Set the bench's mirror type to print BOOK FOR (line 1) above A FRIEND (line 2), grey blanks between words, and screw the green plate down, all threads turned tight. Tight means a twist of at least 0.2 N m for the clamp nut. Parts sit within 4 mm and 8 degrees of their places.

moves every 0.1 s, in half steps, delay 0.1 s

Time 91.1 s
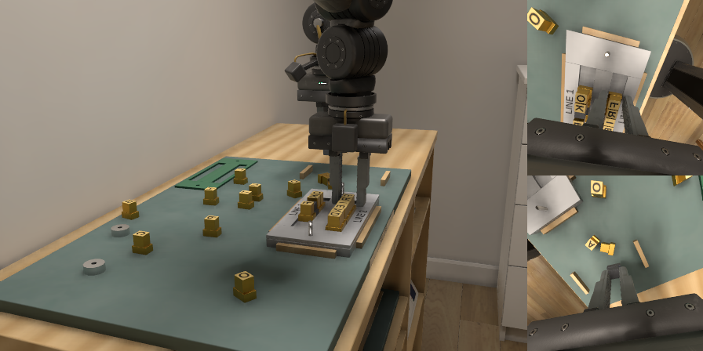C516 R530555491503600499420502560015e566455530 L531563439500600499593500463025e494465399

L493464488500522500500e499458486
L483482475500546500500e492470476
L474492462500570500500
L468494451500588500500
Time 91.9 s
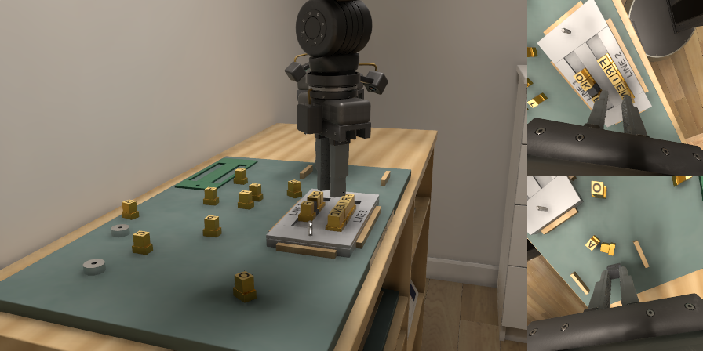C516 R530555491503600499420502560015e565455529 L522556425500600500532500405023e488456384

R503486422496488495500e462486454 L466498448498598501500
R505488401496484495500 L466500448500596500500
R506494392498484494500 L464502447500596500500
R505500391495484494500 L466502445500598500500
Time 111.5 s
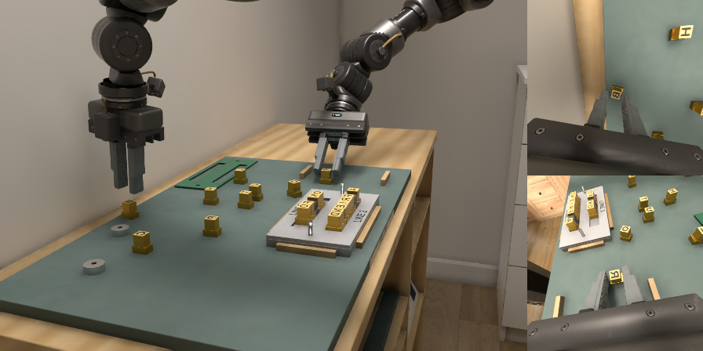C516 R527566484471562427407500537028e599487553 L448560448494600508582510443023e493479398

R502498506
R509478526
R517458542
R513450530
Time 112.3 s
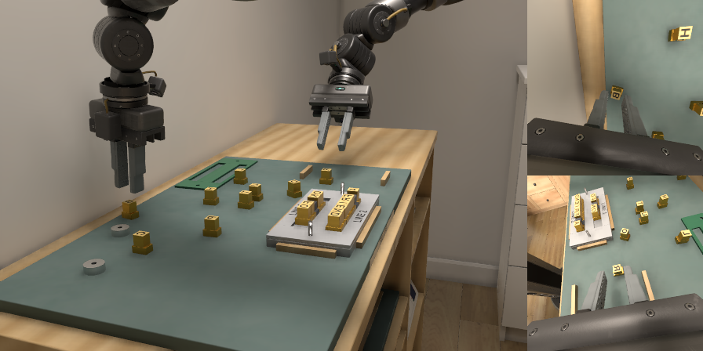C516 R529555489474571435407500537028e603479554 L448559448493599508582510443023e493479398

R492506483556500478500
R493506485557500476500
R495504486556500478500
R495502486557498479500
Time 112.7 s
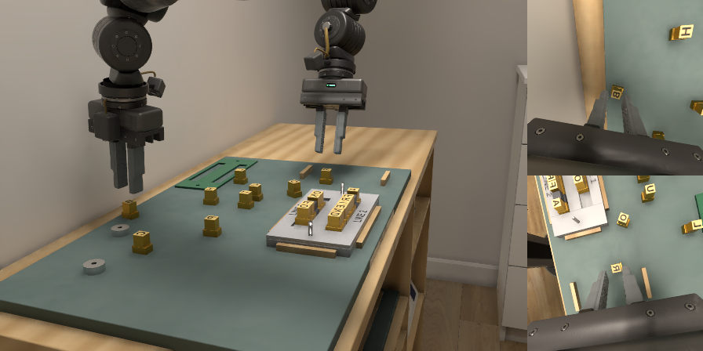C516 R528557485490596474407500538023e575461540 L448559448494599508582510443023e493478398

R495502486554498479500
R496510491535500486500
R501520494
R504518502
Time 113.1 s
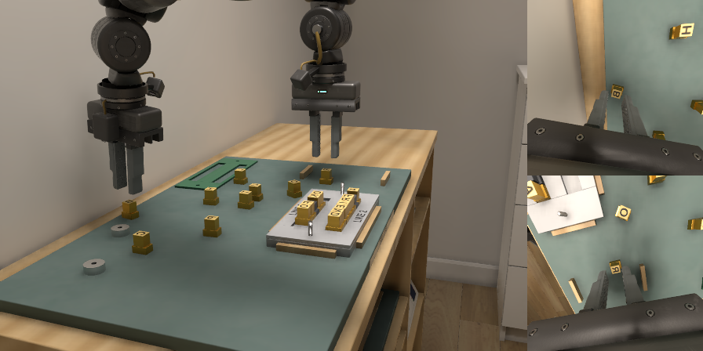C516 R527559483500600500407500537023e559456524 L447560447494599508582510443023e493478398

hold
R500500500
hold
hold
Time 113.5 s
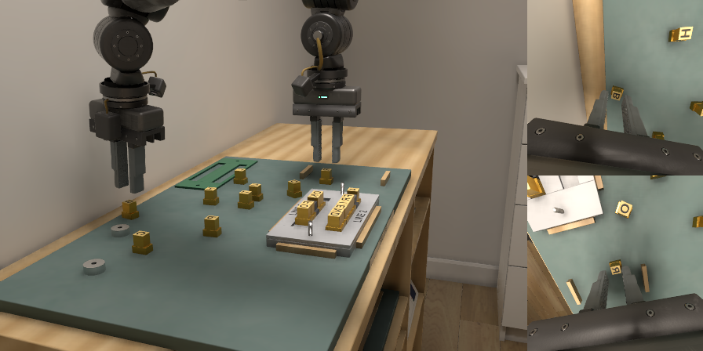C516 R527560484500600500407500537023e559457524 L448559448494599508582510443023e493478398

hold
R501518502e495508496 L501518502
R500532500e491518494 L501534502500502500500
R499532498 L501536502
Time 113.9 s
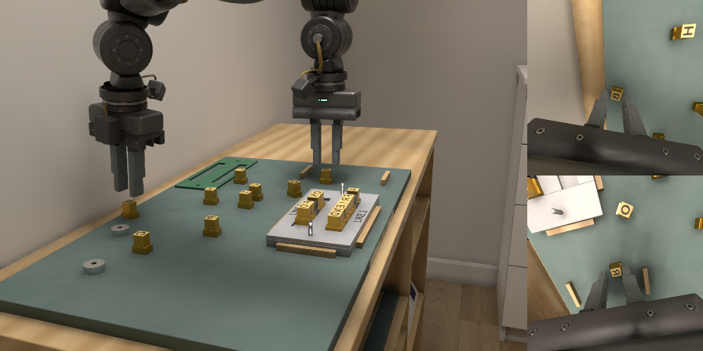C516 R527563484500600500407500537023e559457523 L448562448494599508581510443023e493479398

R499524498 L500526500
R500516500 L502516499
R501508502500500500477 L502508499500500500477
hold
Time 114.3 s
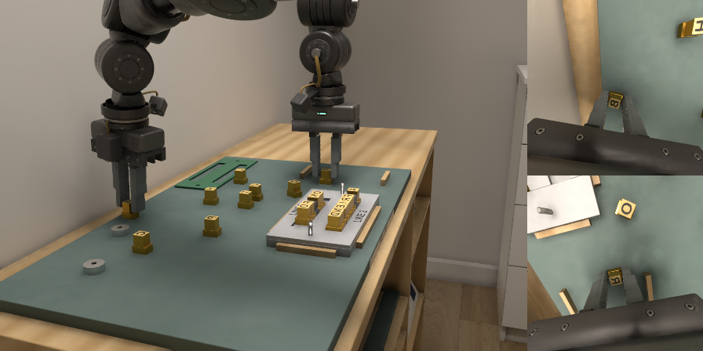C516 R527567484500600500407500537023e557461523 L448567448494599508581510442023e494483399

hold
hold
L500500500
hold
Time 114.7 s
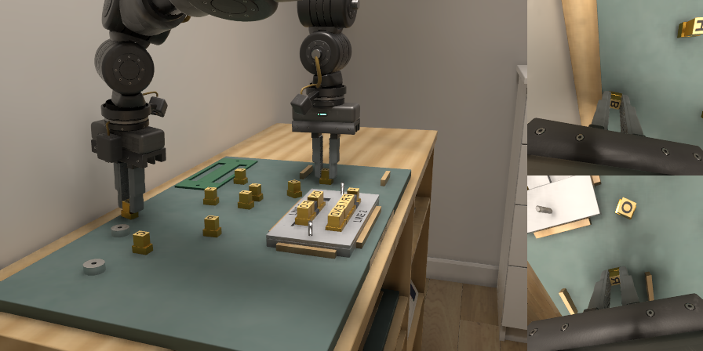C516 R527567484500600500407501537015e557462523 L448567448494599508581510442015e494484399

R500494500 L501496502
R500466500 L501468502
R499440496 L502438496
R494442472 L508438474496494495500e481448472
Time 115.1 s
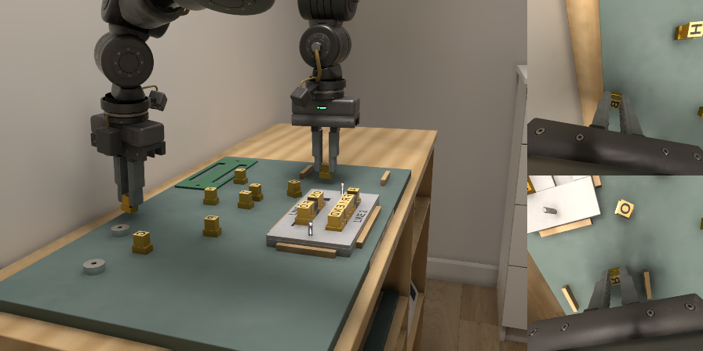C516 R527563484500600500407500537015e558460523 L448563448494600508581510442015e493482399

R488460444500500497500 L515458451493486488500e478454464
R480480417499500496500 L520478427493478480500e473458445
R472492398498500494500 L523490412490474477500e470460435
R471494389498500494500 L522496417489476478500e477470447
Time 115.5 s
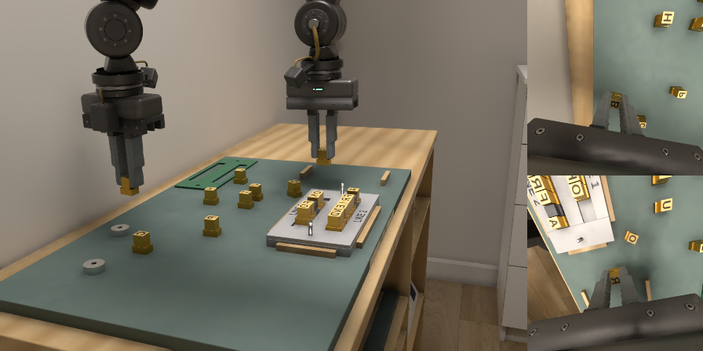C516 R524555470502600499407503537015e554454516 L451555436503600503588499452015e488472390

R472492388498500494500 L521502436491482484500e489488468
R472492391496500495500 L513502467494490492500e495498486
R472496391496500495500 L506502491498496497500e498498494
R472500391496500495500
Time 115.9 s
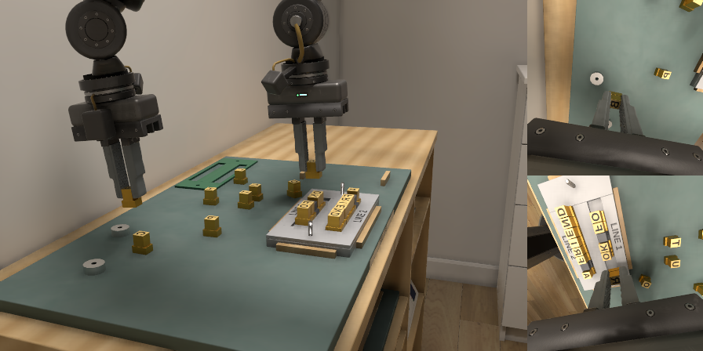C516 R516554443508600497408508537015e541455490 L455555425512599498592488463015e485468381

R473504392496500495500
R478506411498500497500
R485508434499500498500
R492508466
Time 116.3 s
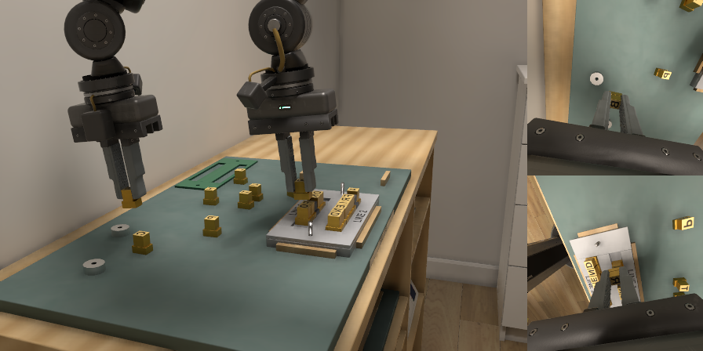C516 R512555425511599496408512537015e537459475 L454555425512599498592488463015e485467381

R498508491 L501498502
hold
hold
hold
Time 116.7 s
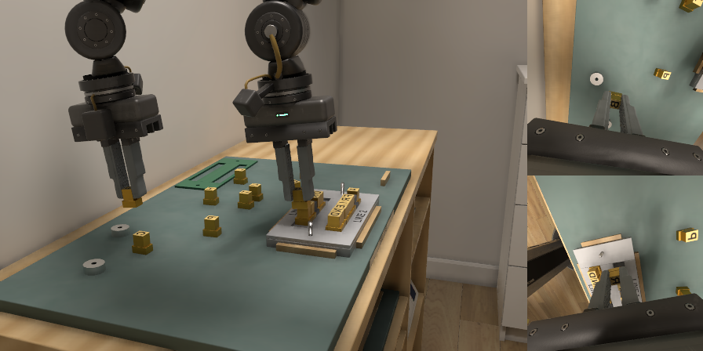C516 R511557422511599495408512537015e536460471 L455555426512599498592488463015e485467381

hold
R498512501
R497524502499500498500
R498526501
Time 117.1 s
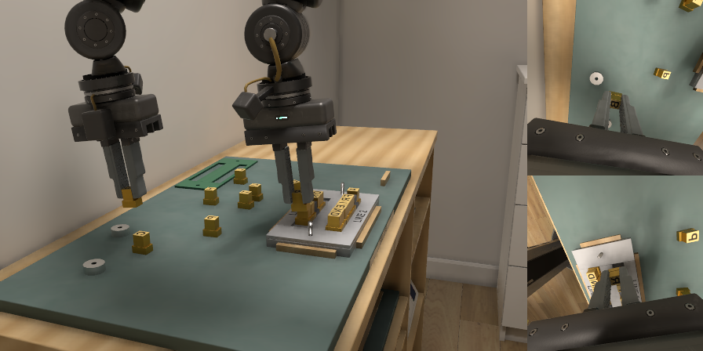C516 R511559422511599495408512537015e536462471 L455555425512599498592488463015e485467381

R501522502500500500500
R502514503
R504508505
R501504504
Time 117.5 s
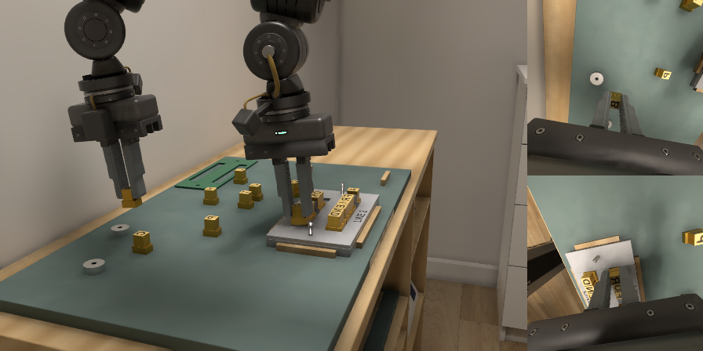C516 R511562423511599495408512537015e535465471 L455555425512599498592488463015e485467381

R500504503
R498504501
R497504500501500502500
R500504500502500506500
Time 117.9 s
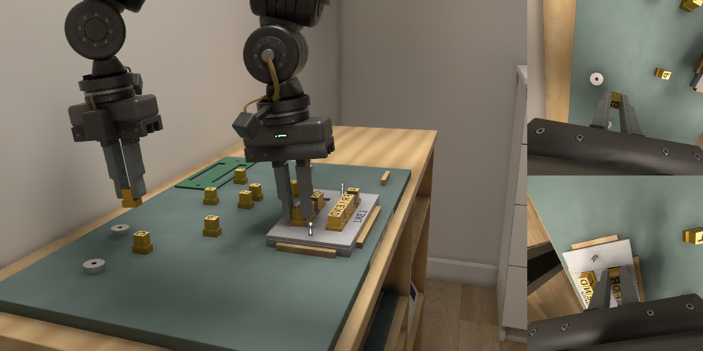C516 R511564423511599495408512537015e535466471 L455555425512599498592488463015e485467381

R500504500504500512500
R500502500505500514500
R502502499505500514500
R502500499504500509500
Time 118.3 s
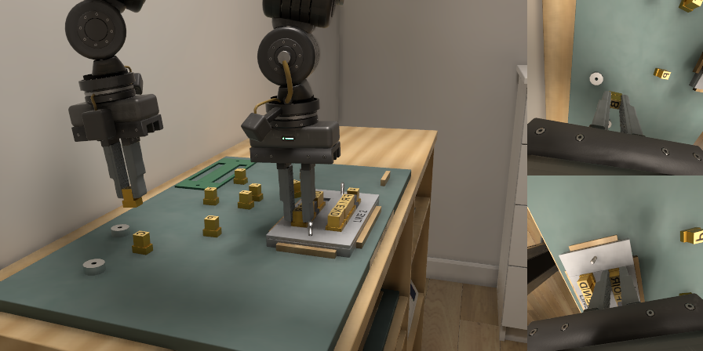C516 R511564423502600499407502537015e535465471 L455555425512599498592488463015e485467381

R500500500502500503510
R500500500500500500508
hold
hold
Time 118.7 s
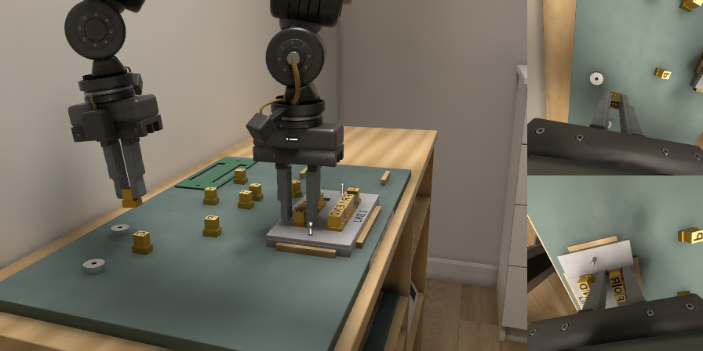C516 R511564423500600500407500537024e535464470 L455555425512599498592488463015e485467381

R501496502
R500474500
R501454504500502500500
R503460530500512500500
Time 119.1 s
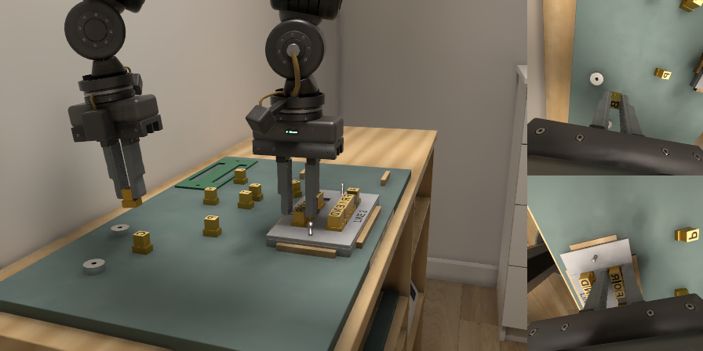C516 R511561423500600500407500537023e536463471 L455555425512599498592488463015e485467381

R505478562500524500500e511478557
R502490599500536500500
R503496623500544500500
R505506632500548500500
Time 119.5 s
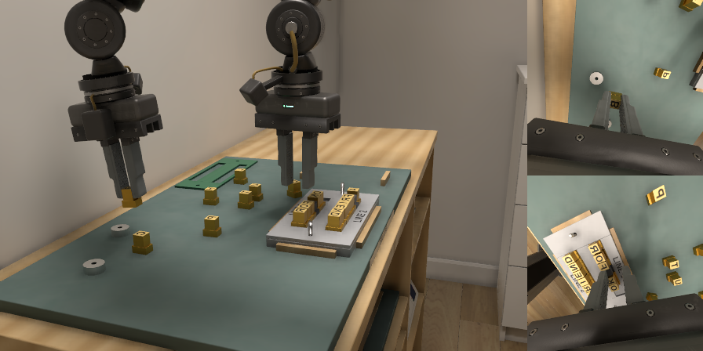C516 R511556443500600500420500560023e540458489 L455555425512599498592488463015e485467381

R506512629500548500500
R506518606500542500500
R505518579502530499500
R503512540502516499500
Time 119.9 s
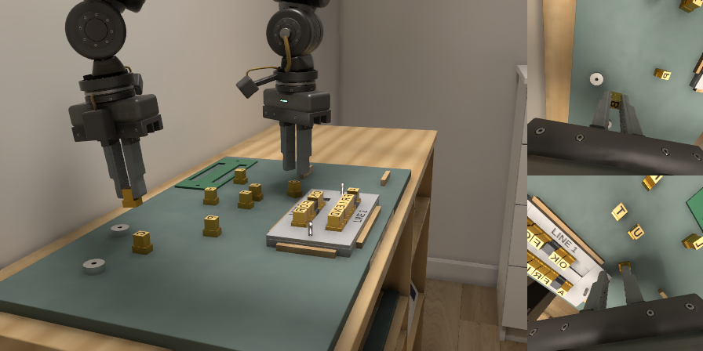C516 R513559465500600499440500580023e546460505 L455555426512599498592488463015e485467381

R500504513
hold
hold
R500516500500500500500
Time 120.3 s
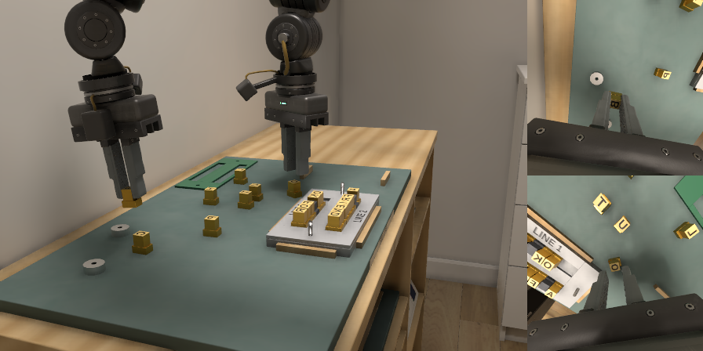C516 R513560468500600500444500583023e548462509 L455555425512599498592488463015e485467381

R500532500
R500532500500502500500
R499524498
R499514498
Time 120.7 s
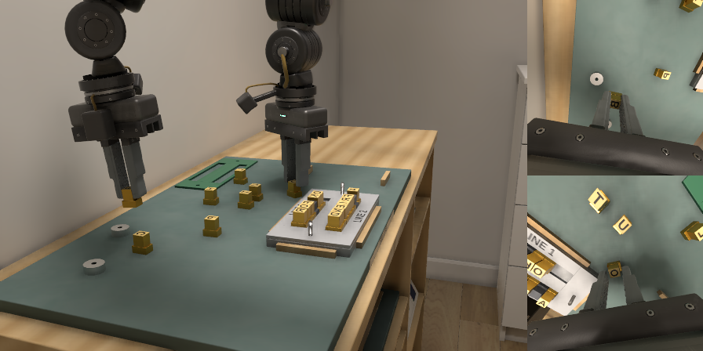C516 R512566468500600500445500583023e546466508 L455555426512599498592488463015e485467381

R502508499500500500477
hold
hold
hold
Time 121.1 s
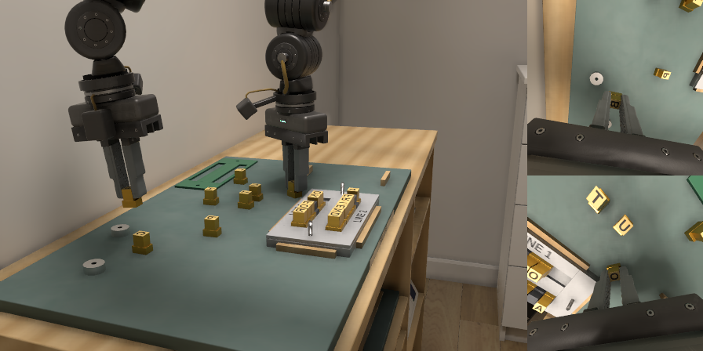C516 R513567468500600500445500583016e546467508 L455555425512599498592488463015e485467381

R500494500
R500466500
R502440496500496500500e509448498
R510442480498482497500e504450489
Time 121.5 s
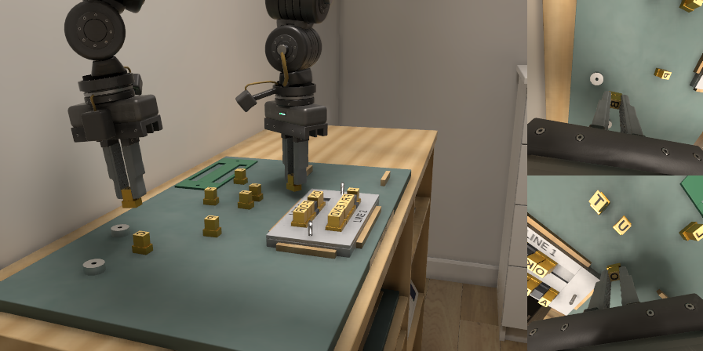C516 R512563468500600500444500583015e547465509 L454555426512599498592488463015e485467381

R518458458497464492500
R526478435496446491500
R531490421492434489500
R529498430492440489500
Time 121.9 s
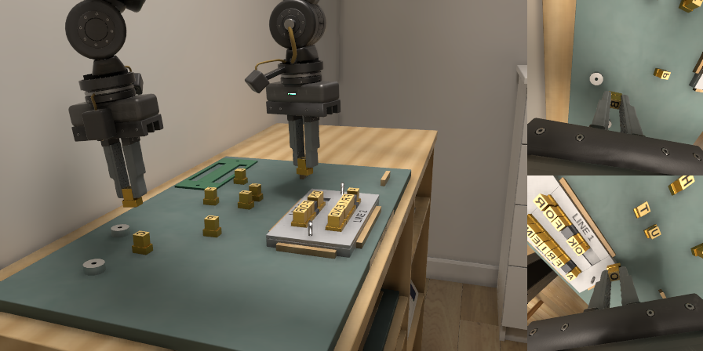C516 R517555457506600498421506561015e546457504 L455555425512599498592488463015e485467381

R523502447492456493500
R514506472495476496500
R504508492
hold
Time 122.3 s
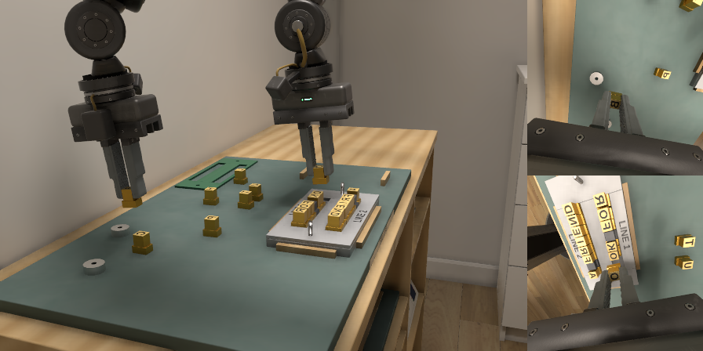C516 R521556448511599496408512537015e543457496 L455555425512599498592488463015e485467381

hold
R501500502500500500500
hold
R502502499
R502512499
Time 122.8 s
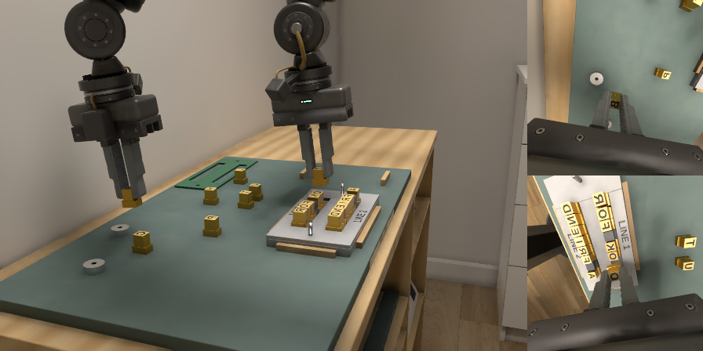C516 R521556448511599496408512537015e542457496 L455555425512599498592488463015e485467381

R500524500
R500526500
R500522497498500501500
R500516497
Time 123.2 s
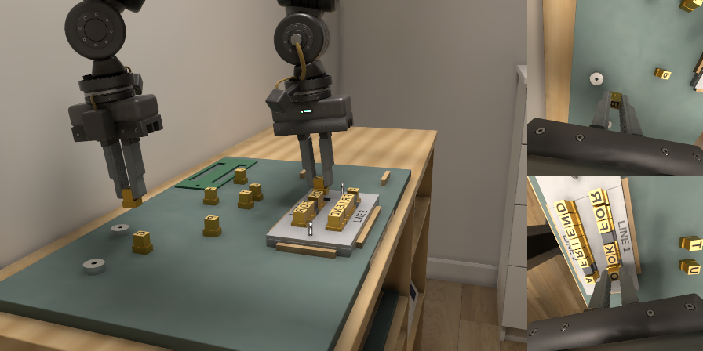C516 R521561448512599496408512537015e541461496 L455555425512599498592488463015e485467381

R499512498
R497506500
R496504501
R500504500502500506500
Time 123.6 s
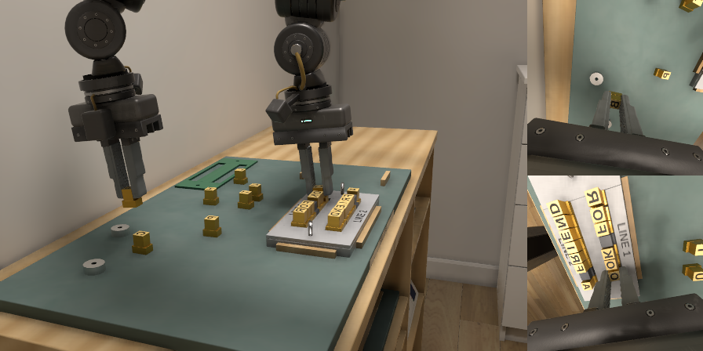C516 R520563447511599495408512537015e541463496 L455555425512599498592488463015e485467381

R502504499505500514500
R500502497507500515500
R502500496504500512500
R502500496503500508500
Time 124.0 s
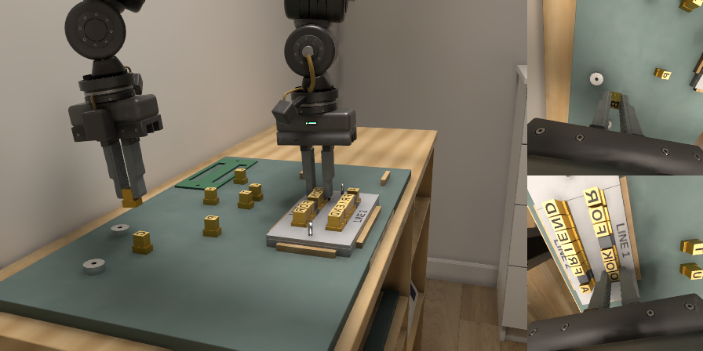C516 R520564447504600498407504537015e541463495 L455555425512599498592488463015e485467381

R502502499502500503510
R500500500500500500508
hold
hold
